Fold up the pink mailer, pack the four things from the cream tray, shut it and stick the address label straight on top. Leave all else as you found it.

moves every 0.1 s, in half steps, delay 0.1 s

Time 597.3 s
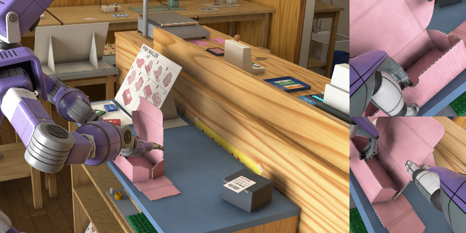C522 R479696619510598518548479585030t556604574i527643597m504653602r483645598e432633525 L458707664513599504406514470025t515474624i521433625m504434625r488433622e392668722

Lt500496500i500505500m500505500r500506500
Li500505500m500505500r500506500
Lt500497500i500505500m500505500r500506500
Lt499496500i500506500m500505500r500506500
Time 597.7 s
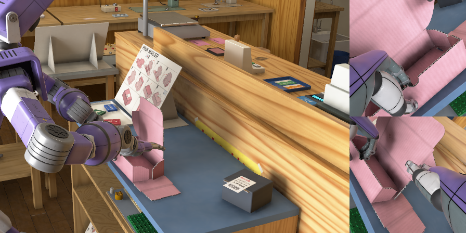C522 R479696619510598518548479585030t556604574i527643597m504653602r483645598e432633525 L458707664513599504406514470014t516469624i521440626m504440625r488440622e392668722

Li500506500m500505500r500506500
Lt500496500i500506500m500505500r500506500
Lt500495500i500506500m500505500
Lt500495500m500504500
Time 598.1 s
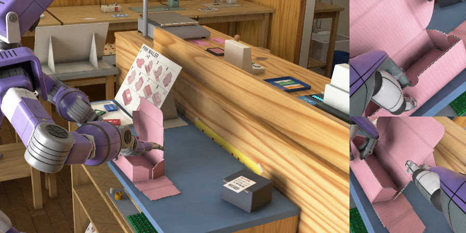C522 R479696619510598518548479585030t556604574i527643597m504653602r483645598e432633525 L458707664513599504406514470004t515465624i521446626m504446626r487447622e392668722

Lt500499500m500501500r500503500
Lt502485494i499510495m500503497r500505500
Lt504471486i498518491m500507495
Lt505462479i498523487m501510494
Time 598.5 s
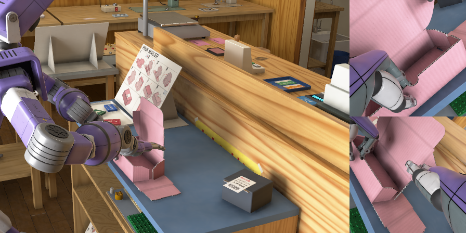C522 R479696619510598518548479585030t556604574i527643597m504653602r483645598e432633525 L458707664513599504406514470000t515462624i521448626m504450624r487452622e392668722

Lt504465480m501509495r501507496
Lt504465481i496524487m501510495
Li497525487r502507496
hold
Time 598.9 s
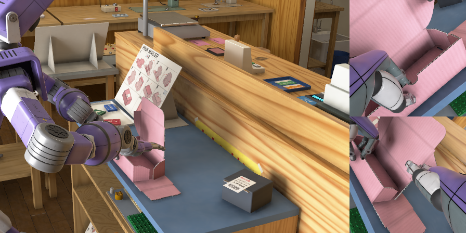C522 R479696619510598518548479585030t556604574i527643597m504653602r483645598e432633525 L458708664513599504405514470000t516460623i521448626m505450624r487453622e392668722

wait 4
L500498500
hold
hold
hold
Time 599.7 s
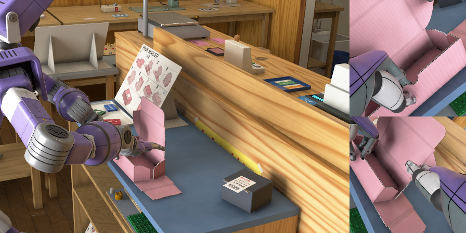C522 R479696619510598518548479585030t556604574i527643597m504653602r483645598e432633525 L458707664513599504406514470000t516461623i521448626m505450624r488453621e392668722

R523500510
R546502523
R555506530
R555508530
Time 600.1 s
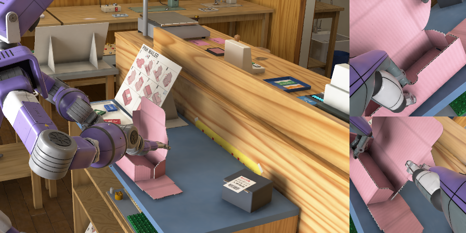C522 R486696623510598518548479585030t556604574i527643597m505653602r483645598e434642529 L458707664513599504406514470000t517461623i522448626m505451624r488454621e392668722

R552512530
R548514530500502500500 Lt502466481i497526486r501503498
R531512519 L500502500
R512504507m498500500
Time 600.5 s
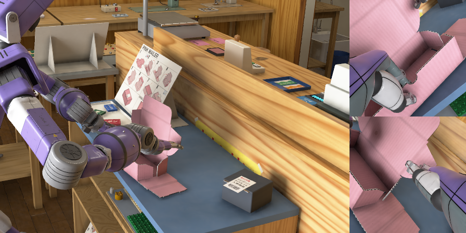C522 R495699628510598518549479585030t556604574i527643597m505653602r483645598e439652537 L458707664513599504406514470000t517461623i521448626m505451624r488455620e392668722

Lm500508496r500501499
hold
hold
R497496490497484500500
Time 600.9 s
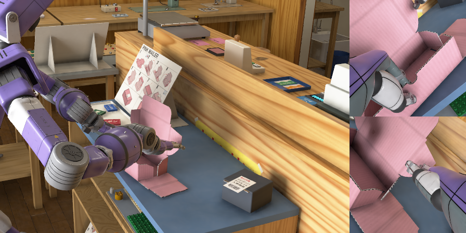C522 R495699628510598518549479585030t556604574i527643597m504653602r483645598e438652537 L458707664513599504406514470000t517461623i521447626m505451624r488455620e392668722

R495492481493470502500
R500494474490462503500m500501499
R504502475489462504500m501500499
R511506476488462503500m501500500
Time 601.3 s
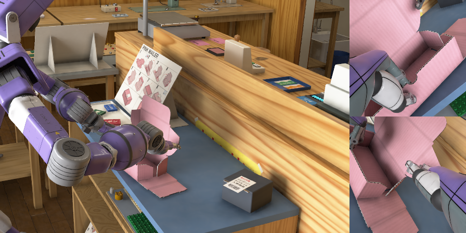C522 R495698623505599514527485595030t556604574i527643597m504654602r483645598e441649537 L458707664513599504406514470000t517461623i521448626m505451624r488455620e392668722

R517508475488464503500
R520512475486464502500 Lt501466481i497527485m500508495r500501500
R521514476486462502500
R525516481484462501500
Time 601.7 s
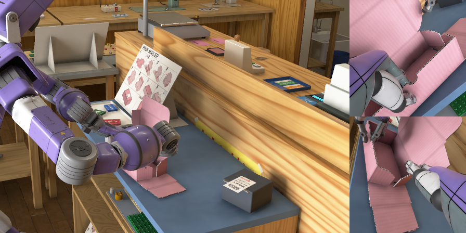C522 R498700618501600506501494600030t556604574i527643597m504653602r483645598e445651543 L458707664513599504406514470000t516461623i521448626m505451624r488454621e392668722

R527516485483464499500
R528518494484466498500
R528518499482464497500
R529520505482464497500
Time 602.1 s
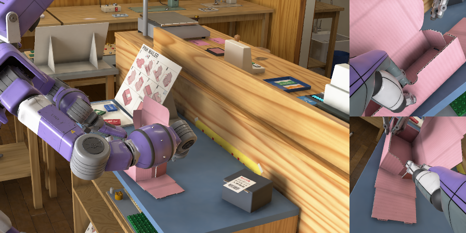C522 R503704615501600496479504598030t556604574i527643597m504653602r483645598e451652551 L458707664513599504406514470000t516461623i521448626m505451624r488454621e392668722

R529518508484468495500
R519512505488480496500
R509504502
hold
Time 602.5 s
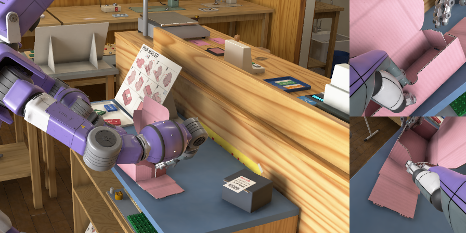C522 R508706616505599487461514591030t556604574i527643597m504653602r483645598e457652563 L458707664513599504406514470000t516461623i522448626m505451624r488454621e392668722

hold
R476510502500512500500
R451516505500522500500e472506445
R434514510496530499500
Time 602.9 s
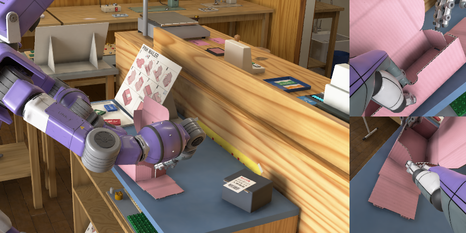C522 R504708617504599486468514594030t556604574i527643597m504653602r483645598e454653558 L458707664513599504406514470000t516461623i522448626m505451624r488454621e392669722

R438502518494534498500
R443498521494536498500
R450496522496538499500
R453496522496538502500 Lt500466481r501502499
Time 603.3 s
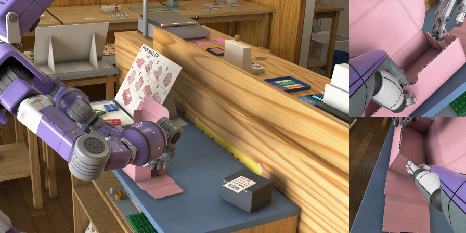C522 R492708620502598481493519598030t556604574i526643597m504653602r483645598e449652549 L458707664513599504406514470000t516461623i521448626m505451624r488454621e392669722

R453496524496538502500
R458498528499536502500
R460500535500536500500m501501499
R466502537500538500500
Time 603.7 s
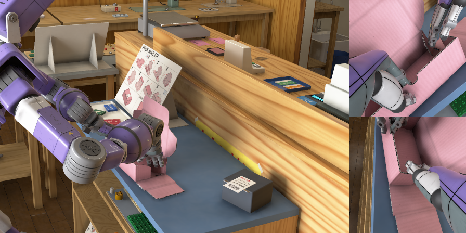C522 R483708626496598479519521596030t556604574i527643597m504653603r483645598e447653547 L458707664513599504406514470000t516461623i522448626m505451624r488454621e392669722

R471502541500538500500
R480502545502536501500m500501498
R488496541503532500500m500501498
R486476505511516496500 L500500500
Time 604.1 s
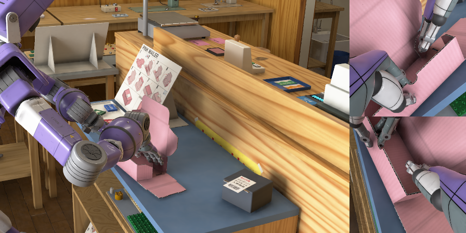C522 R478708635491598482543520588029t556604574i527643597m505652603r483645598e448658552 L458707664513599504406514470000t516461623i521448626m505451624r488454621e392669722

R486456459520498490500 Lm500509495r500501500
R499464423526482490500m500501499
R516488411527474491500m500501499
R533506402526472492500m500500501
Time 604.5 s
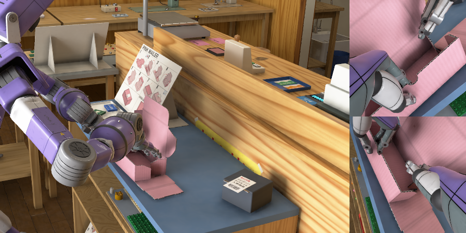C522 R478702623498600497536503593030t556604574i527643597m505654601r483645598e440646535 L458707664513599504406514470000t516461623i521448626m505451624r488453622e392669722

R540516399523472493500
R544524395522474494500
R539532394519476495500
R534536397518478496500
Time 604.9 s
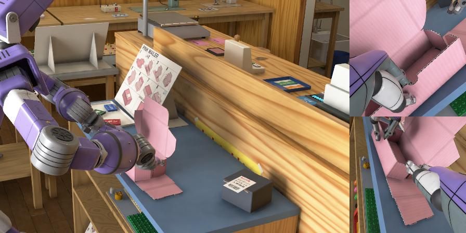C522 R486706603502599513518487597030t556604574i527643597m505654602r483645598e433635526 L458707664513599504406514470000t516461623i521448626m505451624r488453622e392669722

R526542401514478498500
R525544403513478500500
R521542410511480499500
R513528441
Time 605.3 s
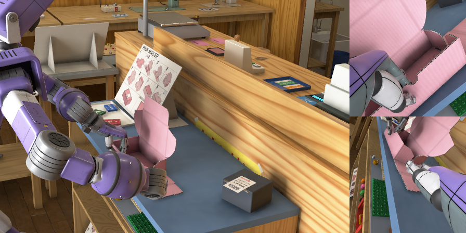C522 R491714583501597524503476597030t556604574i527643597m505654602r483645598e432642527 L458707664513599504405514470000t516461623i521448626m505451624r488453622e392669722

R504512478501494498500
R500502500
hold
R497502500499500502500 L500498500499500502500
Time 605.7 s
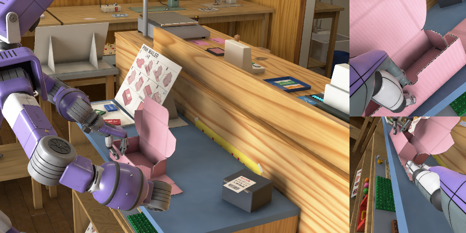C522 R492716580501597524501476597030t556604574i527643597m505654602r483645598e432644528 L458707664513599504406514470000t516461623i521448626m505451624r488453622e392669722

R488512496499504502500e496488495 L498490503497504508500
R477524490500506500500 L498480506492510514500
R468530485500508500500 L505472509488508521500t500466482i497527485r500503498
R468532485500508500500 L513470510488504526500
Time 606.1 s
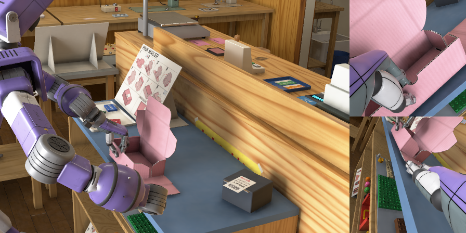C522 R488720578501597524504476597030t556604574i527643597m505654602r483645598e430642526 L458704665504600499403504474000t516461623i521448626m505451624r488453622e392665724

R468530485500508500500 L518468509486502527500
R472530491500506500500 L518470509485500526500
R486518512500504500500 L511482506491500515500
R499508534 L503492502
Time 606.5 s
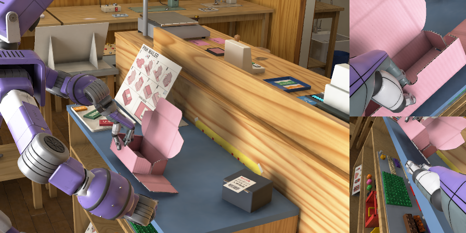C522 R483726577502597524509476597030t556604574i527643597m505654602r483645598e428641524 L460699666488599490404485475000t515461623i521448626m505451624r487454621e396661724

R506502548
R508502549
R506502551
R507502546 L500502500
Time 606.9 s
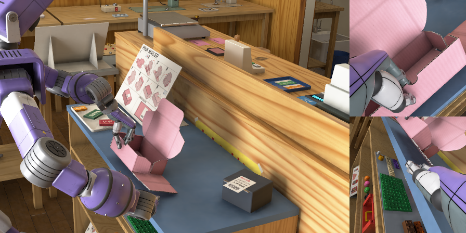C522 R484726587502597524509476597030t556604574i527643597m505654602r483645598e429645527 L460698667488599490404485475000t515461623i521448626m505451624r487453621e396661724

R504502528 L494512498505500491500
R501498511 L488524493510500480500e486514505
L482530491513500477500
R500500500m500499500 L482530491512500474500
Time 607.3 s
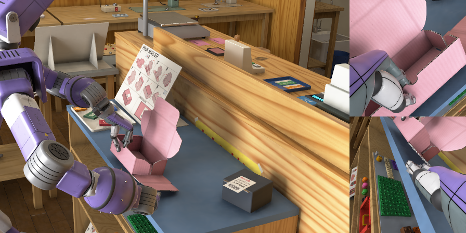C522 R485726591502597524509476597030t556604574i527643597m505654602r483645598e430647528 L459702666496600495403495475000t515461623i521448626m505451624r487453621e395662725

R501500498 L483530492512500474500
Rm500501498 L485530491513500477500
Rm500501499 L489518494508500486500
Rm499500500 L495508496
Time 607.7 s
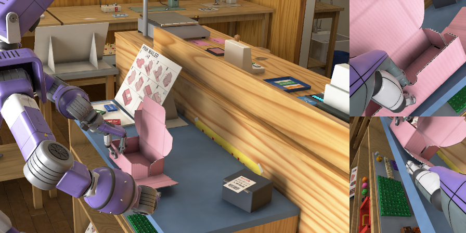C522 R485726591502597524509476597030t556604574i527643597m505653602r483645598e430647528 L456707665514599504404514475000t515461623i521448626m505451624r487454621e390668724

Rm499500500
hold
R502494501 L500502500
R507468508
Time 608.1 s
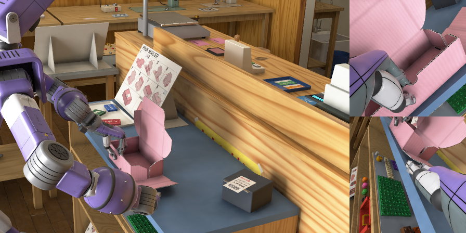C522 R485726591502597524509476597029t556604574i527643597m504652603r483645598e430646528 L456708664514599504404514475000t515461623i521448626m505451624r487454621e390668724

R512436517500498500500
R508422532
R498422544500498500500m501501500
R491430554497496500500i499502498
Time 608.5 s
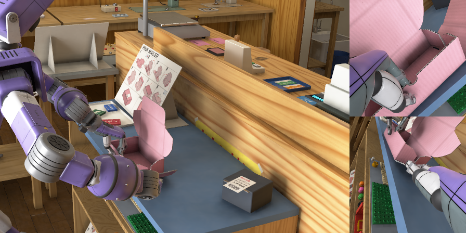C522 R486712597502597523508477597029t556604574i527642599m504654602r483645598e431639526 L456707665514599504404514475000t516461623i521448626m505451624r487454621e390668724

R488434561494494501500
R481444567492494501500i500503497
R475454572489494501500
R470464578483494502500i501502497
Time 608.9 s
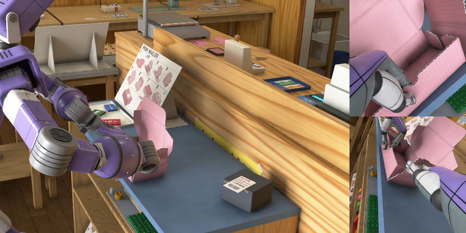C522 R482701610501599517504483598031t556604574i526644597m505654602r483645598e434637527 L456708664514599504404514475000t515461624i521448626m505451624r487454621e390668724

R467476581476494502500
R464490579469496501500
R467502568467498500500i500500499m500497503
R480506542477500500500i500499502m501500499
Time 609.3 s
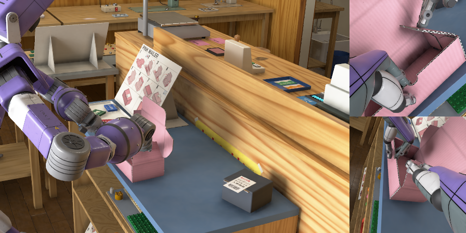C522 R476698624500600497501503600030t556604574i527645595m503652604r483645598e443646537 L456708665514599504404514475000t515461624i521448626m505451624r487454621e390668724

Rm501498501
Ri500499502m501502497
Ri500499500m501502497 Lt499466481i497528484r501502500
Ri500501498
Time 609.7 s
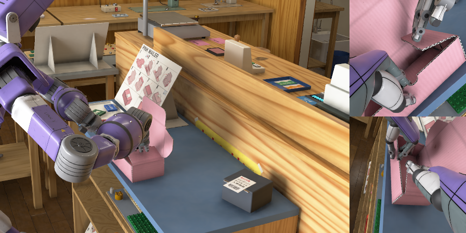C522 R475698626500600493501507600030t556604574i527644597m503653602r483645598e444648540 L456708665514599504404514475000t515461624i521448626m505451624r487454621e390668724

Rm502501499
Ri500501498m502500500
R503504502496498499500m502500500
R511512509487490500500i500502497
R517522511480482500500i500502497
